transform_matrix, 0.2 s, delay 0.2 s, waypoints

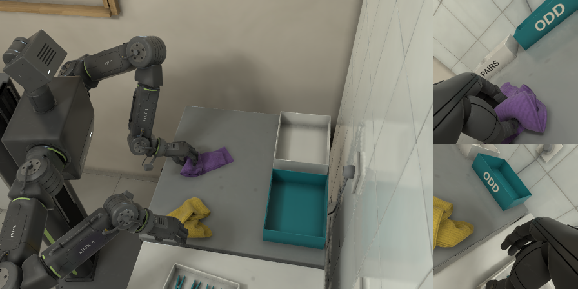R 418 -322 132, 0 0 -100, 99 15 0, 44, tips 12 11 104, 18 67 105, 3 68 106, -10 68 102, -23 70 92. L 441 21 23, 35 5 -94, -93 -13 -35, 9, tips 14 -32 102, 18 -53 104, 3 -54 104, -11 -52 103, -23 -53 92. Base. Camera 617 -898 1160, -5 66 -75, 100 1 -6
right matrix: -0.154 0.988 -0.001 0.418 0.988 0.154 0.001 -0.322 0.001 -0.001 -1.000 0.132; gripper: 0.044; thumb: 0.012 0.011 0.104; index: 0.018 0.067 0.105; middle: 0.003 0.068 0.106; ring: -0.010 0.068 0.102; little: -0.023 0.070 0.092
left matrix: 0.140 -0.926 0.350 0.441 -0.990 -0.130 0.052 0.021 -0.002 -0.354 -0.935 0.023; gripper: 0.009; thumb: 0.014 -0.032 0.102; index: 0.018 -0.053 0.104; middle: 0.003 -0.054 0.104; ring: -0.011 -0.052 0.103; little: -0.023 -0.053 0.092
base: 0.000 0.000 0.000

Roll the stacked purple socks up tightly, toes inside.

right matrix: -0.154 0.988 -0.002 0.419 0.988 0.154 0.000 -0.322 0.000 -0.002 -1.000 0.132
left matrix: 0.161 -0.984 0.073 0.443 -0.987 -0.161 0.000 0.022 0.012 -0.072 -0.997 0.037; gripper: 0.000; thumb: 0.014 -0.039 0.100; index: 0.017 -0.047 0.103; middle: 0.004 -0.051 0.104; ring: -0.011 -0.050 0.102; little: -0.023 -0.050 0.092
